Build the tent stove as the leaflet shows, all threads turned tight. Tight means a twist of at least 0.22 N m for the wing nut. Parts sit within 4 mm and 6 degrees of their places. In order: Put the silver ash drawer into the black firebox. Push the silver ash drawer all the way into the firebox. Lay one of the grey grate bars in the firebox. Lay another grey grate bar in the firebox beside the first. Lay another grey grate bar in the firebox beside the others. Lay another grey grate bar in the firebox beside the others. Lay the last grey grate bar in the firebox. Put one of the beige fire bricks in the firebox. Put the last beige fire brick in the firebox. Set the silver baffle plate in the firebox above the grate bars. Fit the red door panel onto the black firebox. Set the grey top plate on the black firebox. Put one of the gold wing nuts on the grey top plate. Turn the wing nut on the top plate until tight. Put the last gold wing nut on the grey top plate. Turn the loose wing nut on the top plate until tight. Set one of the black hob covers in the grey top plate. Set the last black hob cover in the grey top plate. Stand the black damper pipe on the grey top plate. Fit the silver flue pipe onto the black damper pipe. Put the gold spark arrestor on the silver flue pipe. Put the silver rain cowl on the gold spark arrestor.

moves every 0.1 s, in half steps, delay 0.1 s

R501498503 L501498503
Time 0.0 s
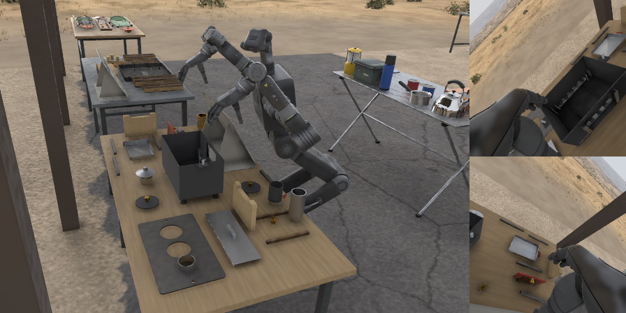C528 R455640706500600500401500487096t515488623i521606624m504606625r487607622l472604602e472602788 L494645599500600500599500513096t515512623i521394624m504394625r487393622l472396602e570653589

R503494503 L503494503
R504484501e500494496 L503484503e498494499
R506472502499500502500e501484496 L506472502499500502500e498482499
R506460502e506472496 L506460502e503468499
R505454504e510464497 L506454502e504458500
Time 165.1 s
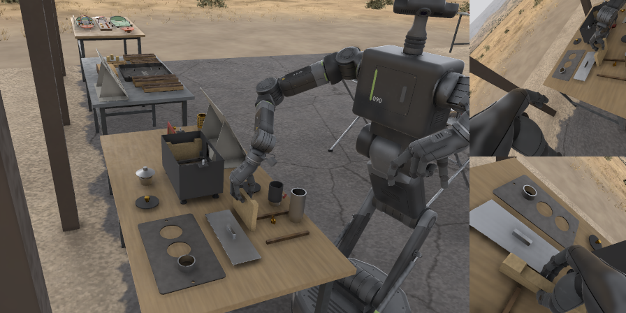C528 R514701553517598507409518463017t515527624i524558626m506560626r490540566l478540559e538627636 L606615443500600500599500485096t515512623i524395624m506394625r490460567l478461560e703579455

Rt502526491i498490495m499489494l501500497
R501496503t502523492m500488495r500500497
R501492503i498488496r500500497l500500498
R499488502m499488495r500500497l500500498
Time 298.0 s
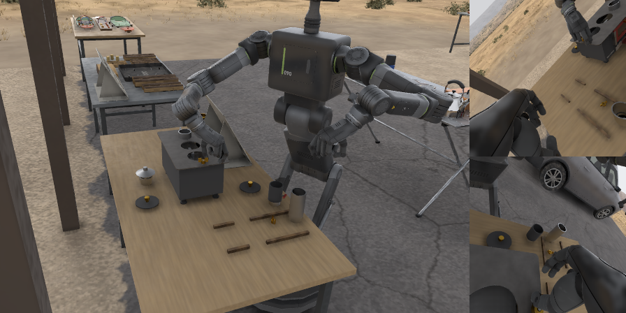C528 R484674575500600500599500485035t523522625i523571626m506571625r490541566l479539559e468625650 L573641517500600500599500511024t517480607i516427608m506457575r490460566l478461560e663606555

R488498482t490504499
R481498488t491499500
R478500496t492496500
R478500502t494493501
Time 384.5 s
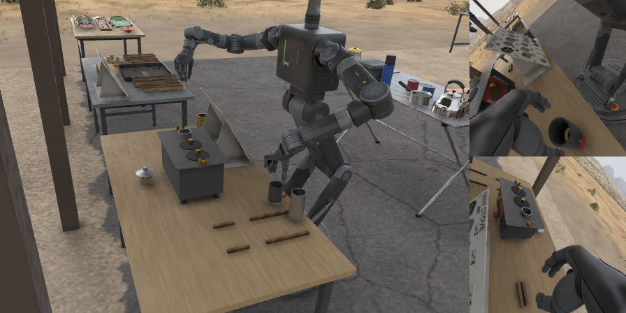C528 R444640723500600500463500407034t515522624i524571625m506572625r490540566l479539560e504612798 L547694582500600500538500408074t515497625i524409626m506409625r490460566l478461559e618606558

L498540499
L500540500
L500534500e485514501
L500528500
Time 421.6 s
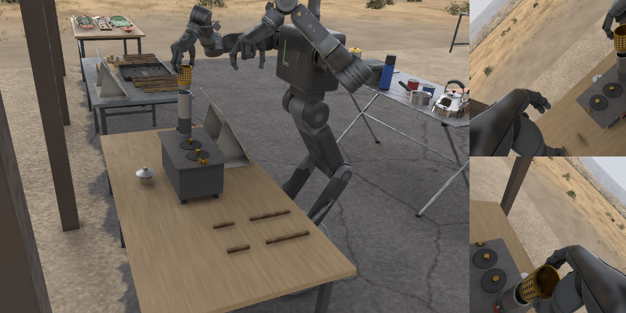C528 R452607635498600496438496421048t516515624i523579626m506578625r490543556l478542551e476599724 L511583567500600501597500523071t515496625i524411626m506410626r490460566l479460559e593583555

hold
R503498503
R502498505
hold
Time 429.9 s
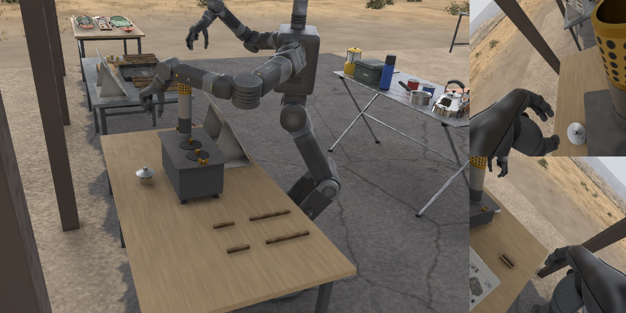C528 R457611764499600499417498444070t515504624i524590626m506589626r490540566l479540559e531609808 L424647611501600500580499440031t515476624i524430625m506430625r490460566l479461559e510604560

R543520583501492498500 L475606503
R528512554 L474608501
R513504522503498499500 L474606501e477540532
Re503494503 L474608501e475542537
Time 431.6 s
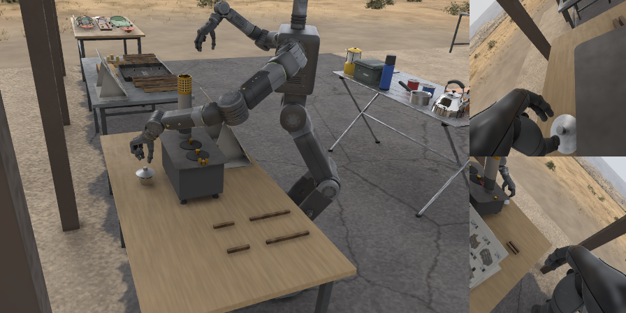C528 R464616781500600500421500439070t515504624i524590626m506589626r490540566l479540559e546608814 L412696612500600500579500439032t515477625i524430625m506430625r490460566l478461560e501624576

hold
L500512500
L500526500
L499540502
L498540499
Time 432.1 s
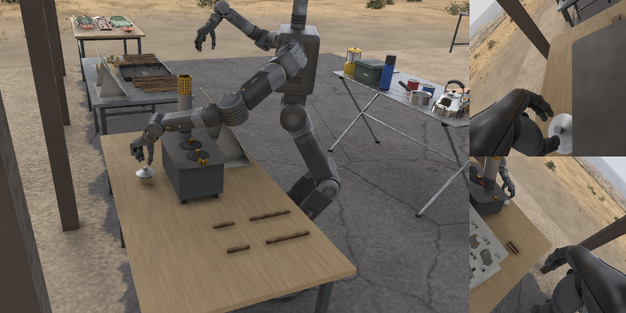C528 R464616781500600500421500439070t515504624i524590626m506589626r490540566l479540559e545608814 L412699612500600500579500439032t515477625i524430625m506430625r490460566l478461560e501625577

L500536500
L503528499
hold
L503504499498500499500
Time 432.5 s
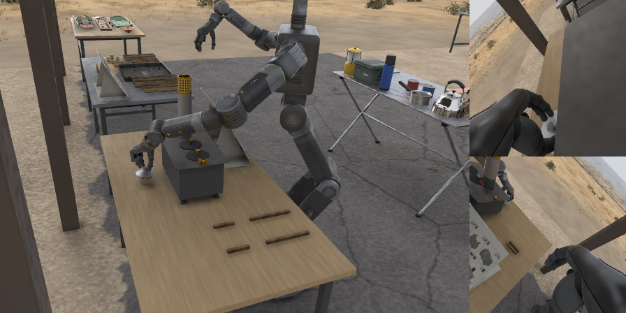C528 R464616781500600500421500439070t515504624i524590626m506589626r490540566l479540559e545608814 L412706612500600500579500439032t515477625i524430625m506430625r490460566l478461560e500629581

hold
hold
Lt500496500i500502500m500503500
R503498499 Lt500494500i500504500m500505500
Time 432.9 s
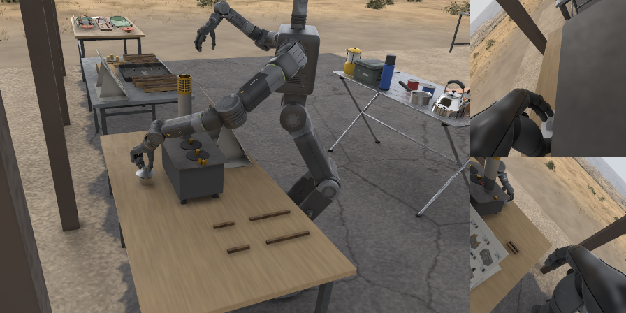C528 R464616781500600500421500439070t515504624i524590626m506589626r490540566l479540559e545608814 L412706612500600499579499439032t515476625i524430625m506430625r490460566l478461560e500629581

Lt500494500i500504500m500505500
Lt500495500i500504500m500506500
Lt500496500i500504500m500506500
Lt500495500i500504500m500506500
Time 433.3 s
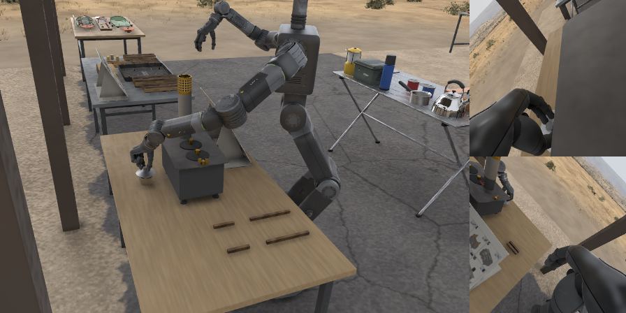C528 R464616781500600500421500439070t515504624i524590626m506589626r490540566l479540559e545608814 L412706612500600499579500439019t515469625i524435625m506437626r490460566l478461560e500629581

Lt500495500i500504500m500506500
Lt500500499i500504500m500501499
Lt500501499i500504500
Li500504500m500500499
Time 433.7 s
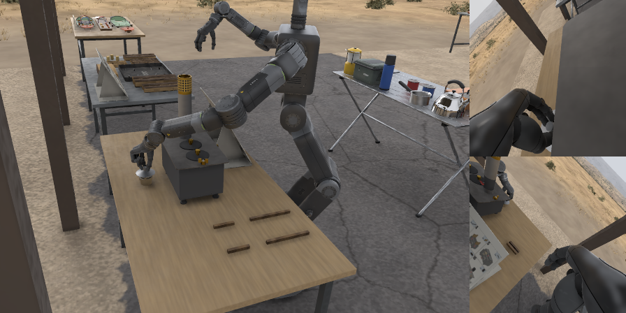C528 R465616781500600500421500439070t515504624i524590626m506589626r490540566l479540559e545608814 L412706612500600499579500439013t515468625i524440625m506440626r490460566l478461560e500629581

Li500505500
Lt500495499i500501499m500502499
Lt501490497i499502498m500504498r500500498l501500498
Lt501491498i499501499m500503499r500500497
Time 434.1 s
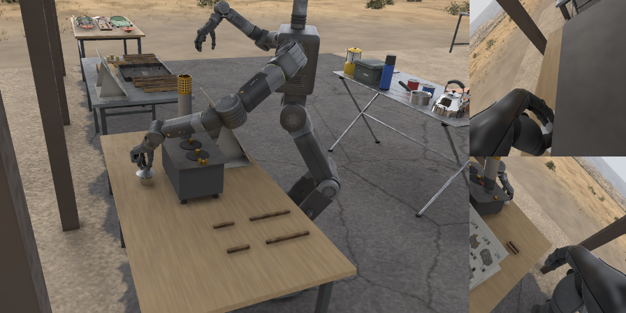C528 R464616781500600500421500439070t515504624i524590626m506589626r490540566l479540559e545608814 L412706612500600499579500439012t515468624i524442625m506441625r490460566l479461559e500629581

Lt501491498i499503499m500504499r500500497l501500497
L500492500t501490497i499505498m500505498r500500497
L500486500i499506498r500500497l501500498
L500474500r500500497l500500498
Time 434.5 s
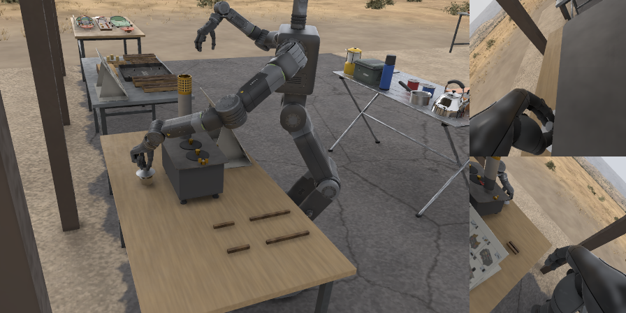C528 R465616781500600500421500439070t515504624i524590626m506589626r490540566l479540559e545608814 L412706612500600499579499439010t516466624i523442625m507441625r490460562l479461556e500629581

L503466499r500500497l500500498
L503458499l500500498
L503462499t501488496m499506497r500499497l500499498
L503474499t501487496i499506498m499507497l500499498
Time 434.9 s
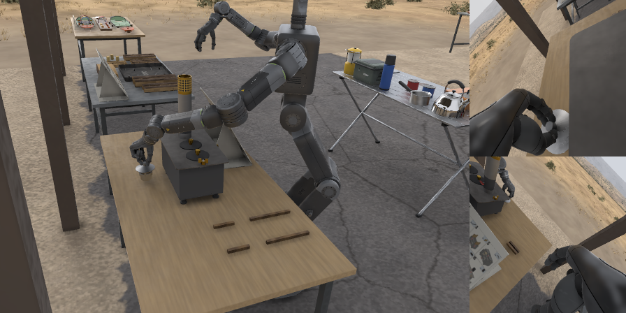C528 R464616781500600500421500439070t515504624i524590626m506589626r490540566l479540559e545608814 L412700612500600499579500439010t515466624i524442625m507441625r490460559l479461553e500627578

L501488498t501485496i499507498m499508497
Lr500499499l500499499
L500496500t501485495i498508497
Lr499499499l500499499
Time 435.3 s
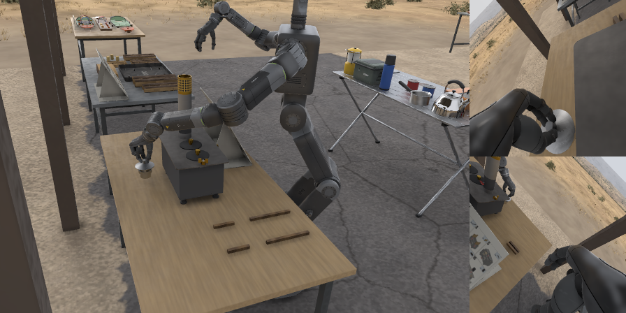C528 R464616781500600500421500439070t515504624i524590626m506589626r490540566l479540559e545608814 L411698612500600499579499439009t516466624i524442625m506441625r490459557l478459552e500625577

L506478502502502501500
L509444504502504501500
L512408507500508500500r500498499e507458466
L517392507500508500500e508448462
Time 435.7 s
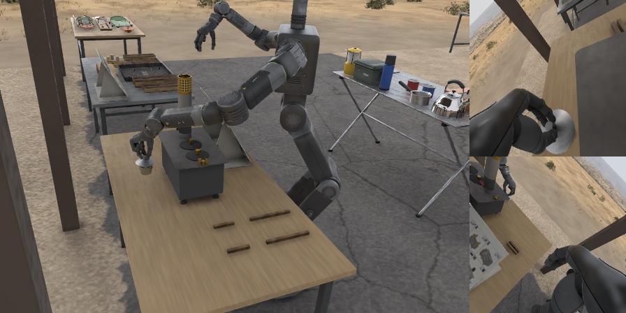C528 R464616781500600500421500439070t515504624i524590626m506589626r490540566l479540559e545608814 L412691613500600500578500437009t516466624i523442625m505441625r490458556l478458551e501624575

L518386509500508500500e509448465
L519384507500508500500
L520386510501510498500
L520386510503510499500
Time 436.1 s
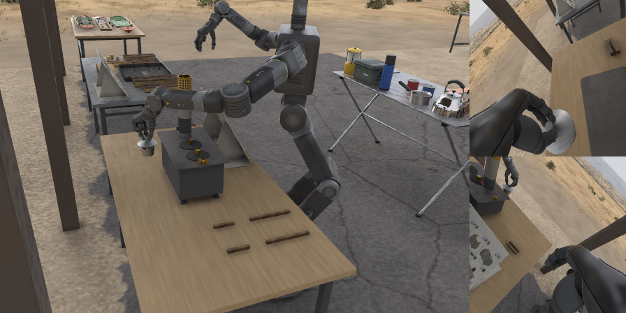C528 R465616781500600500421500439070t515504624i524590626m506589626r490540566l479540559e545608814 L415670614499600499574500433009t516466624i523442625m505441625r490457555l478458551e503614568

L520384510502510501500
L522386509500510500500
L522386509500508500500t500486495m500508496
L524388511501508498500e498460493
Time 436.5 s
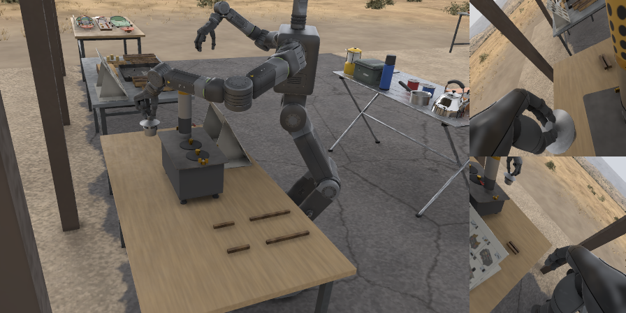C528 R464616781500600500421500439070t515504624i524590626m506589626r490540566l479540559e545608814 L419648616499600500570500428009t516466624i523442625m505441625r490457555l478458551e504607565

L525386512500510500500e498460495
L528388511500510500500e494460498
L531386514500510500500
L534388513500510500500
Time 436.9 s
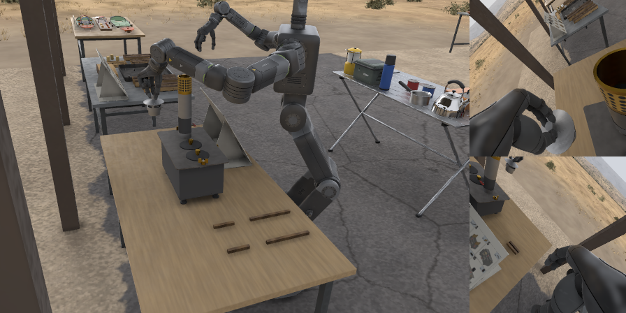C528 R464616781500600500421500439070t515504624i524590626m506589626r490540566l479540559e545608814 L424627619499600500565501424009t515466624i523443625m505441625r490457555l478458551e504599563

L535390516500510500500
L538392517502512501500
L544394519502512501500
L551400522500514500500
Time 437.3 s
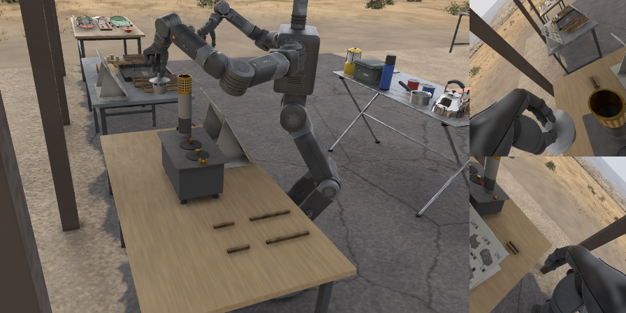C528 R464616781500600500421500439070t515504624i524590626m506589626r490540566l479540559e545608814 L430606622499600501559501420009t515466624i523443625m505441625r490457555l478458551e502593564

L562410528500516500500e493466508
L574426537500522500500e496468505
L579452546502526501500
L577482551502528501500
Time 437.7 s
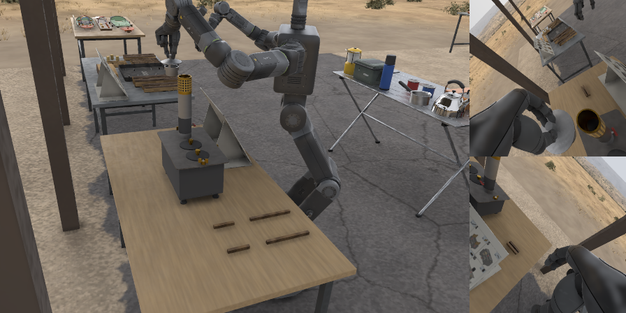C528 R464616781500600500421500439070t515504624i524590626m506589626r490540566l479540559e545608814 L442590628498600501549501413009t515466624i523443625m505441625r490457555l478458551e501587565

L559502542503524499500
L532504523
L509500505
hold
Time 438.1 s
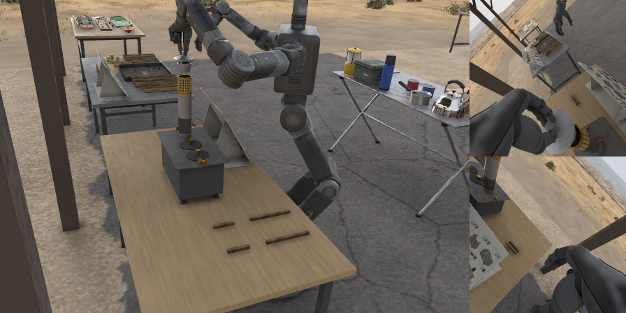C528 R465616781500600500421500439070t515504624i524590626m506589626r490540566l479540559e545608814 L452589635498600502537502407009t515466624i523443625m505441625r490457555l478458551e501587565

L501498498500500500500
L503500499
L504510500499500502500
L506522500t499485495i499507498
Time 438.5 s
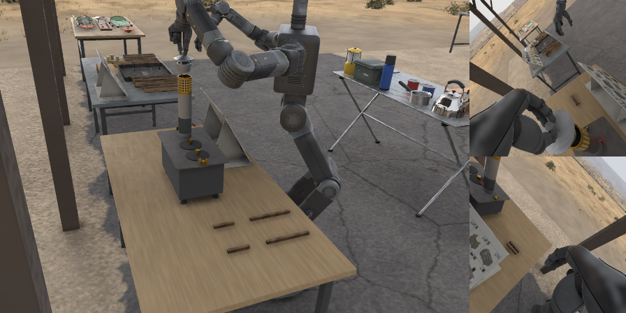C528 R464616781500600500421500439070t515504624i524590626m506589626r490540566l479540559e545608814 L452590635499600502537502407009t515466624i523443625m505441625r490457555l478458551e501587565

L505526498499500502500
L503524497499500502500
L503524499
L503526499
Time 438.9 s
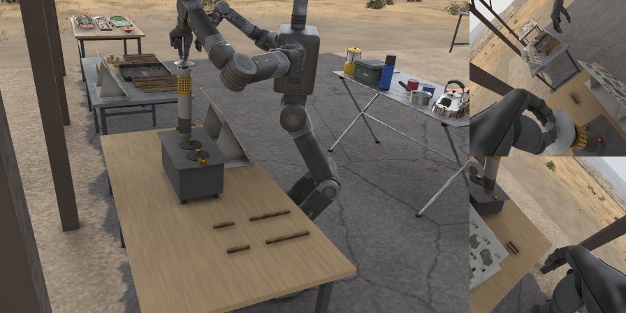C528 R465616781500600500421500439070t515504624i524590626m506589626r490540566l479540559e545608814 L452595635497600501537502407009t514466624i524443625m505441625r490457555l478458551e503589564

L501524498
L501522498
L501514498
hold
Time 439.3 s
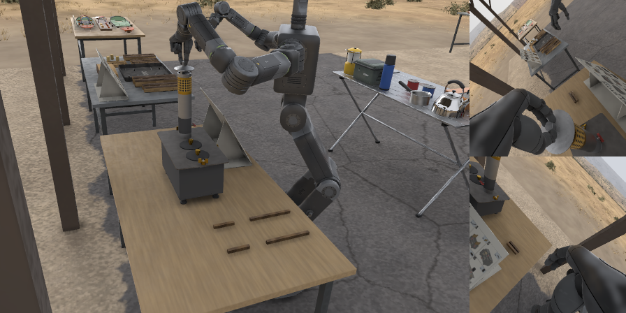C528 R465616781500600500421500439070t515504624i524590626m506589626r490540566l479540559e545608814 L452600635497600501537502407009t514466624i524443625m505441625r490457555l478458551e505591562

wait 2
Lt500493498i499503499m500504498
Lt501500500i500500501m500501500
Lt500501500i500499500m500499500
Lt500501500i500499500m500498500
Lt500502500i500498499m500498500
Lt500503500i500497500m500497500
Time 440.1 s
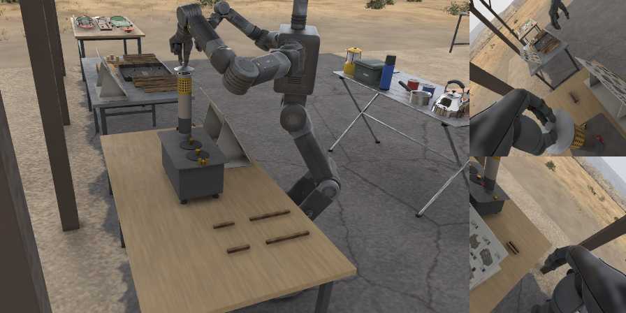C528 R465616781500600500421500439070t515504624i524590626m506589626r490540566l479540559e545608814 L452600635497600501537502407013t514468624i524441626m505439625r490457555l478458551e505591562

Lt500507500i500491500m500493500r500502504l500501503
Lt500505500
Lm501496500r500502507l501502506
Lt501501500r500500504
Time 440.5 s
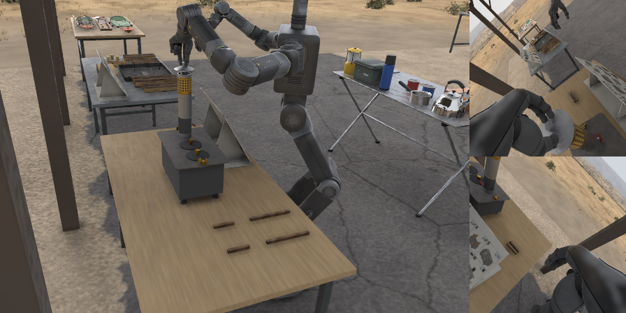C528 R465616781500600500421500439070t515504624i524590626m506589626r490540566l479540559e545608814 L452600635497600501537502407027t514474624i524433625m506432625r490459559l478460554e505591562

L501490498r500500504l500500503
L501474498l500500502
L501460496r500500502
L499454491500496500500
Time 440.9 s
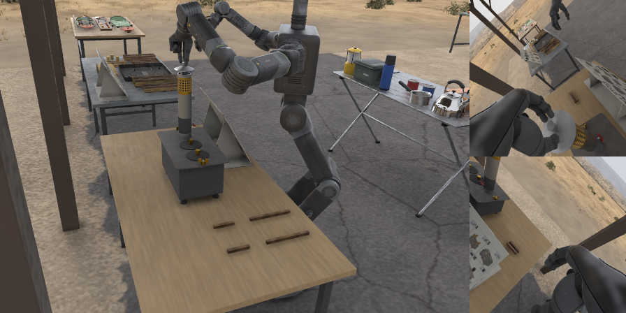C528 R465616781500600500421500439070t515504624i524590626m506589626r490540566l479540559e545608814 L452597635497600501537502407028t515474624i524432625m506432625r490459564l478461558e504591563

L493466474500490500500r500501501l501500501
L485488449500480500500r500501501
L477512427500472500500e538502468
L473528414501466498500e549504463
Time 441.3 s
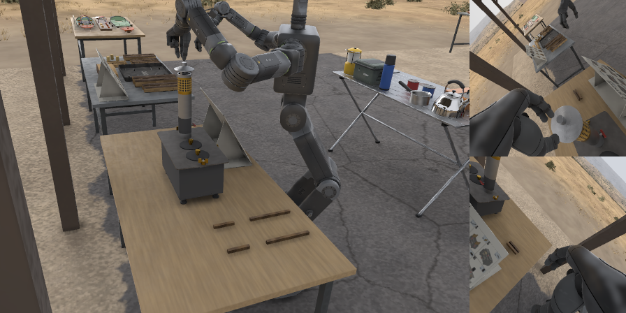C528 R464616781500600500421500439070t515504624i524590626m506589626r490540566l479540559e545608814 L450593629497600501545502411028t515474624i524432625m506432625r490460566l479461559e505589562

L472538412501462498500
L472540416500460500500
L474540423498460499500
L476538429498460499500
